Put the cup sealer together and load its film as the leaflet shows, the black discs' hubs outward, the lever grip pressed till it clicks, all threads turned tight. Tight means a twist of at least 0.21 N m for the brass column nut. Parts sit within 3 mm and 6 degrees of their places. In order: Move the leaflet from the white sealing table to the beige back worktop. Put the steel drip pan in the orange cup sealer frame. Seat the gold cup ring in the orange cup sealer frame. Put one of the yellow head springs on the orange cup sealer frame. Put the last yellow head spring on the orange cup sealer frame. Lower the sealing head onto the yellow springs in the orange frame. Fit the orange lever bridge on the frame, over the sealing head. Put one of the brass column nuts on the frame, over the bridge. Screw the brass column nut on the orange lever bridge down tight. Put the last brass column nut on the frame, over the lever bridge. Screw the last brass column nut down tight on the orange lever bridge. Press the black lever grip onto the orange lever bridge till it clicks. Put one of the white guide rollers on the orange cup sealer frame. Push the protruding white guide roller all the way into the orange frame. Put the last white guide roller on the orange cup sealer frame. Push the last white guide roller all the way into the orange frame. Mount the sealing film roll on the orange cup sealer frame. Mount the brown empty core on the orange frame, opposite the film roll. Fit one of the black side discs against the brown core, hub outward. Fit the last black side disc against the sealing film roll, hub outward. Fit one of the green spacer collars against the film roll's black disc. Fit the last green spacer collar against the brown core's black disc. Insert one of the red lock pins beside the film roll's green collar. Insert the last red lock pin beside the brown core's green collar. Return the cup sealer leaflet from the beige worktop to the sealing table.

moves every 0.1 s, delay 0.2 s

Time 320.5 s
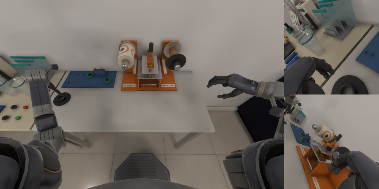C555 R591599328464588530432453557060t515509624i524584625m506584625r490540566l478539560e611607239 L355641356502600508595501469068t515495625i524411625m506412626r490460566l478461559e411610275 E500554

L500514499
hold
L500499499
hold
hold
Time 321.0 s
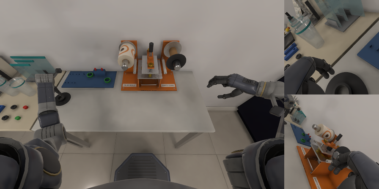C555 R591599328464588530432453557060t515509624i524584625m506584625r490540566l478539560e611607239 L354649357502600507597500474068t515495625i524411625m506412626r490460566l478461559e412611275 E500554

hold
R500500499
hold
hold
R500500499
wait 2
Le493496498
Le486493494
L500499499e483491493
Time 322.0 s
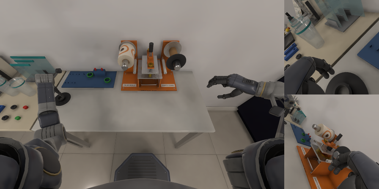C555 R591600328464588530432453557060t515509624i524584625m506584625r490540566l478539560e611607239 L354650357502600507597500474068t515495625i524411625m506412626r490460566l478461559e411610274 E500554

Le482490493
L500499499500500500500e482488494
Le483487494
Le483485495
Le483484496
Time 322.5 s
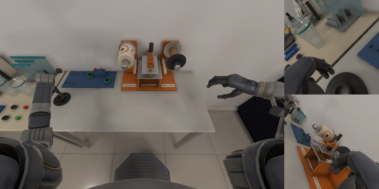C555 R591600328464588530432453557060t515509624i524584625m506584625r490540566l478539560e611607239 L354650357502600507597500474068t515495625i524411625m506412626r490460566l478461559e402605270 E500554

Le483483497
Le484482498
Le485481499
Le486479500
Le487478501
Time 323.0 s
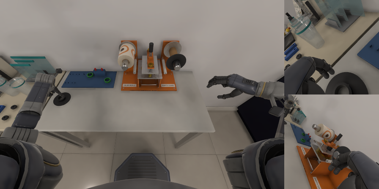C555 R591600328464588530432453557060t515509624i524584625m506584625r490540566l478539560e611607239 L354650356502600507597500474068t515495625i524411625m506412626r490460566l478461559e393595268 E500554

Le489480502
hold
hold
hold
L501508499t500496500i500505500m500505500
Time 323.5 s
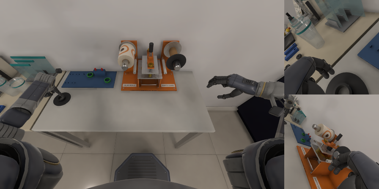C555 R591600328464588530432453557060t515509624i524584625m506584625r490540566l478539560e611607239 L354650357502600507597500474068t515495625i524411625m506412626r490460566l478461559e388588268 E500554

L501516499
L500519499t500496500i500505500m500505500
L500518499t500496500i500505500m500505500e504504505
L501515499t500496500i500505500m500505500
L501509499500500500500t500496500i500505500m500505500
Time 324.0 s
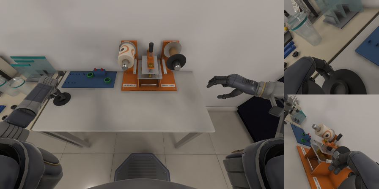C555 R591600328464588530432453557060t515509624i524584625m506584625r490540566l478539560e611607239 L354658356502600507597500474057t515490625i524418625m506418626r490460566l478461559e390590269 E500554

Lt500496500i500505500m500505500
L500500499t500496500i500505500m500505500
Lt500496500i500505500m500502500
Li499502499m500502499
Lt500488498i499505499m500506498r500500498l501500498
Lt501479496i499509498m500509497r500500497
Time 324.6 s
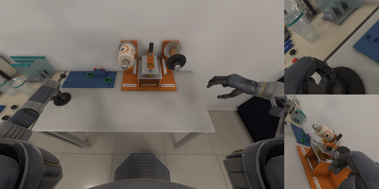C555 R591600328464588530432453557060t515509624i524584625m506584625r490540566l478539560e611607239 L354660356502600507597500474046t515486625i524424625m506424625r490460565l479461559e391591269 E500554

Lt502478495i499510498m500510497r500500497l501500497
Lt502478496i499512498m500512497r500500497
L500497499r500500497l500500498
L500487499r500500497l500500498
L502475499r500500497l500499498
L512466499504503503500
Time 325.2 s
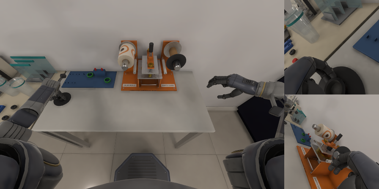C555 R592600328464588530432453557060t515509624i524584625m506584625r490540566l478539560e611607239 L354659356502600507597500474044t515484624i524425625m506425625r490460561l479460555e391591269 E500554

L524464498507505505500r500499498l500499498e490497479
L533472497510507507500e493502476
L539481497512509509500e498509475
L543485497512510509500r499499499l500499498e502514477
L543486497512510509500e504515480
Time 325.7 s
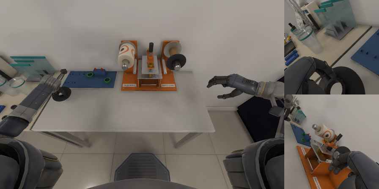C555 R591600328464588530432453557060t515509624i524584625m506584625r490540566l478539560e611607239 L367643356492597521593515465044t515484624i525425625m506425625r490459558l478459552e387591257 E500554

L542486496513510510500e506514482
L542486496513510509500i498511498r500499499e507514484
L542486497512510509500e508514488
L541486497512510509500e509513490
L541486497513510509500e509512492
